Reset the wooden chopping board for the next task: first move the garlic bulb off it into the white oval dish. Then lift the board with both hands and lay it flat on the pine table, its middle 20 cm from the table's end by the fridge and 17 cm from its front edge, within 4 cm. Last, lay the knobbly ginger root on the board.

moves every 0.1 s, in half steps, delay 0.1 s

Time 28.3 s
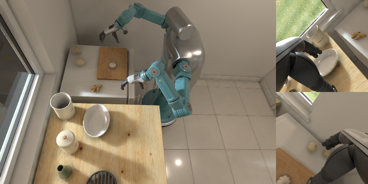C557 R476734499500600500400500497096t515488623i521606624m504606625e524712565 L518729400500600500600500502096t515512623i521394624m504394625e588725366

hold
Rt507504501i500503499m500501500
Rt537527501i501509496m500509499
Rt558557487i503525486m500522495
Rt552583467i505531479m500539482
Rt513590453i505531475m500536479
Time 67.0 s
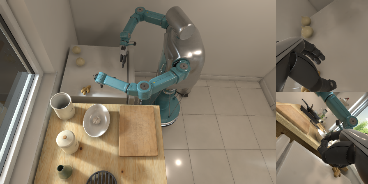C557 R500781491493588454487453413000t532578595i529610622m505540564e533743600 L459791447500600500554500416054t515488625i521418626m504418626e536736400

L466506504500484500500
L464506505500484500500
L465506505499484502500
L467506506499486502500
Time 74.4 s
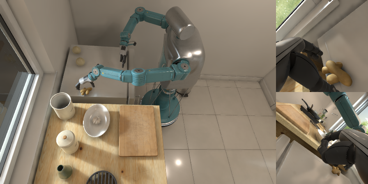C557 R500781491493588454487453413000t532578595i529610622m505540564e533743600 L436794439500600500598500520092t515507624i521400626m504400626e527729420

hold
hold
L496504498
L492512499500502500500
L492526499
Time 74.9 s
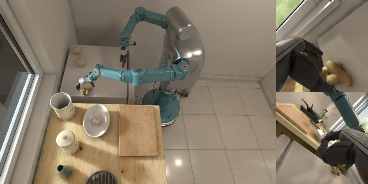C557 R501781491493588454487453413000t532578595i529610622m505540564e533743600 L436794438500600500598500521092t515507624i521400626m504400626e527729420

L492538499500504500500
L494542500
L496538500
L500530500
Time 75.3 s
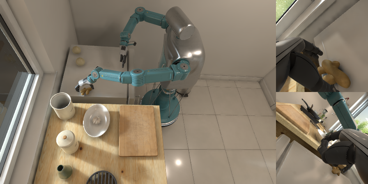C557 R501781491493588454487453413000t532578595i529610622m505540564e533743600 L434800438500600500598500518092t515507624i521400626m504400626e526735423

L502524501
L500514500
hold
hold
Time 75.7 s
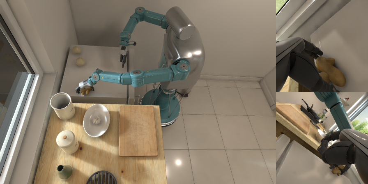C557 R501781491493588454487453413000t532578595i529610622m505540564e533743600 L434806438500600500598500518092t515507624i521400626m504400626e526739424

Lt500498500i500501500m500501500
Lt500494500i500505500m500504500
hold
Lt500495500i500504500m500505500
Lt500495500i500504500m500505500
Lt500495500i500504500m500505500
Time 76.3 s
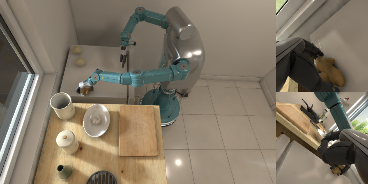C557 R501781491493588454487453413000t532578595i529610622m505540564e533743600 L434806438500600500598500518083t515501624i521404626m504403626e526739424

Lt500495500i500504500m500505500
Lt500495500i500504500m500505500
Lt500495500i500504500m500505500
Lt500495500i500504500m500505500
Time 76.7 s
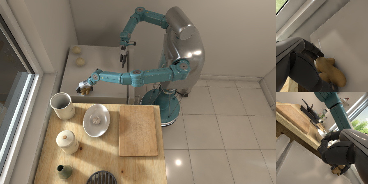C557 R501781491493588454487453413000t532578595i529610622m505540564e533743600 L434806438500600500598500518071t515496624i521409626m504409626e526739424

Lt500495500i500504500m500505500
Lt500495500i500504500m500505500
Lt500496500i500504500m500505500
Lt500501500i500499500m500500499
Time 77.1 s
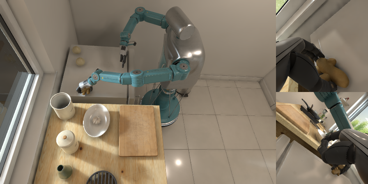C557 R501781491493588454487453413000t532578595i529610622m505540564e533743600 L434806438500600500598500518061t515491624i521414626m504415626e526739424

Lt500496500i500502500m500501499
Lt501490500i500505500m500503500
Lt501485499i500508500m500505500
L500498500
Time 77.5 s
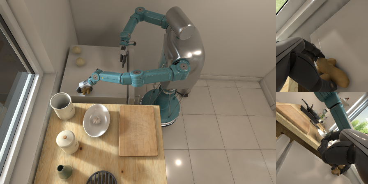C557 R501781491493588454487453413000t532578595i529610622m505540564e533743600 L434806438500600500598500518060t515490624i521415626m504415625e526739424

L500494500i500508499m500506499
L498484499t500487499i499509499
L500474500e499476497
L500468500t500486499i499508500
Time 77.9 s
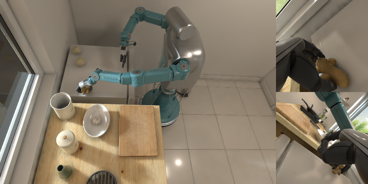C557 R500782491493588454487453413000t532578595i529610622m505540564e533743600 L434804438500600500598500518058t515489624i521416625m504416625e526738424

L500466500
L500474500
L500482500
L500492500
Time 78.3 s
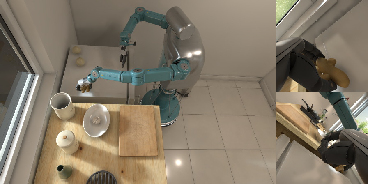C557 R500781491493588454487453413000t532578595i529610622m505540564e533743600 L434798438500600500598500518058t515489625i521416626m504416625e526733423

hold
hold
L505494498
L512488492
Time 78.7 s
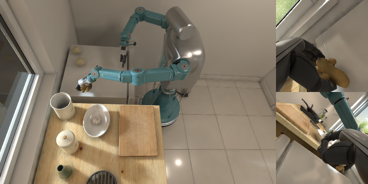C557 R500782491493588454487453413000t532578595i529610622m505540564e533743600 L434797438500600500598500518058t515489625i521416626m504416625e526733423

L520476482
L532468474
L545456464
L557448456
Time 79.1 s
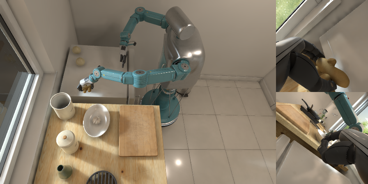C557 R500781491493588454487453413000t532578595i529610622m505540564e533743600 L439792434500600500598500518058t515489625i521416626m504416625e529727415

L567446447
L574450441e562454417
L579458437
L582464436499498497500e577488417
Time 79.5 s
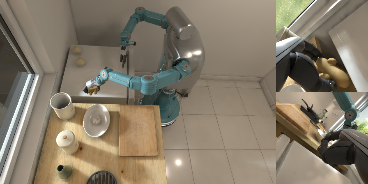C557 R501782491493588454487453413000t532578595i529610622m505540564e533743600 L451782424499600500598501518058t515489625i521416626m504416625e540717397

L583472434
L584480433
L586490431
L586496431
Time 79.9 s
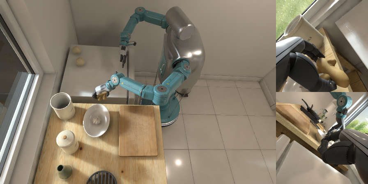C557 R501781491493588454487453413000t532578595i529610622m505540564e533743600 L471776409499600500598501519058t515489625i521416626m504416625e557716381

L584502431
L586504431
L586504431
L587502430
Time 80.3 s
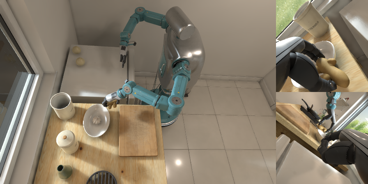C557 R500782491493588454487453413000t532578595i529610622m505540564e533743600 L487776396500600500598500519058t515489625i521416626m504416625e577723369

L585504429
L584504431
L586504431
L586504431
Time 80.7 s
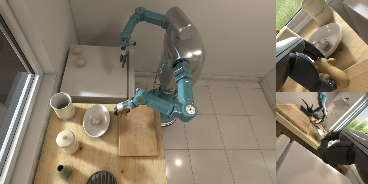C557 R501781491493588454487453413000t532578595i529610622m505540564e533743600 L505777382500600500598500519058t515489625i521416626m504416625e598735365

L584508433501498498500
L577516438e573552521
L561532451
L542544465
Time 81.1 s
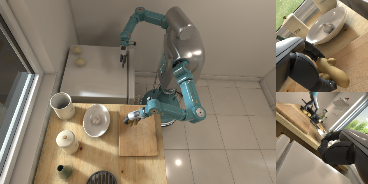C557 R501781491493588454487453413000t532578595i529610622m505540564e533743600 L524779366500600500598500520058t515489625i521416626m504416625e617746368

L526544478498500499500
L516536487
L509530493
L504526495
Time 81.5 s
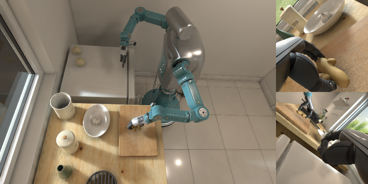C557 R501781491493588454487453413000t532578595i529610622m505540564e533743600 L529788362500600499598500520058t515489625i521416626m504416625e624750371

L501522498
L500518500e501508503
hold
L500502500
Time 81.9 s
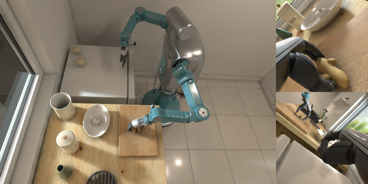C557 R501782491493588454487453413000t532578595i529610622m505540564e533743600 L530792362500600499598500520058t515489625i521416626m504416625e625751371

hold
Lt499486499m501505500
Lt499490499i500506500m501504500
L500502500t500497500i500502500m500501500
L499502497502500501500t501501500i500499500m499500500
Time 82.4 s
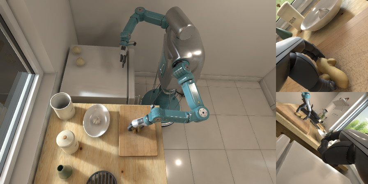C557 R500781491493588454487453413000t532578595i529610622m505540564e533743600 L530793362500600499598500520058t514489625i521416626m504415626e625752371

L499492497t501501500i500499500m500499500
L498478499t501501500i500498500m500498500
L497460501t500502500i500497500m500497500
L497440501t500507500i500494500m500494500
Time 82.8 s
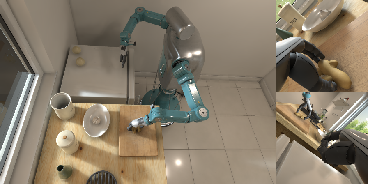C557 R500781491493588454487453413000t532578595i529610622m505540564e533743600 L529790361500600500598500520061t515491625i521415626m504414626e625751371

L489422500t500512500i500489500m500489500e477484488
L479412498t500511500e461482484
L475418498
L477432499
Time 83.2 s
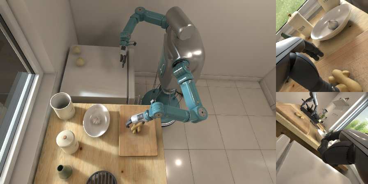C557 R501781491493588454487453413000t532578595i529610622m505540564e533743600 L527775361499600500598500520081t515501625i521405626m504405626e620748369

L483454500
L489472500
L496486500
hold
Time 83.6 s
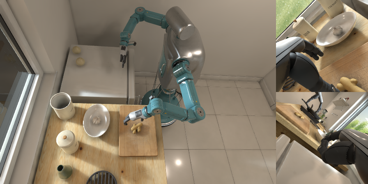C557 R500782491493588454487453413000t532578595i529610622m505540564e533743600 L523764361500600500598500520086t515504625i521403626m504403626e614744367

hold
hold
hold
hold
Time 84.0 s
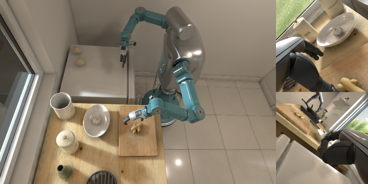C557 R501781491493588454487453413000t532578595i529610622m505540564e533743600 L523764361500600500598500520086t515504625i521403626m504403626e614743367

hold
hold
hold
hold
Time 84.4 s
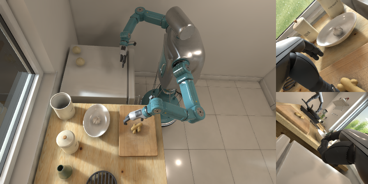C557 R500781491493588454487453413000t532578595i529610622m505540564e533743600 L523764361500600500598500520086t515504625i521403626m504403626e614743367

done
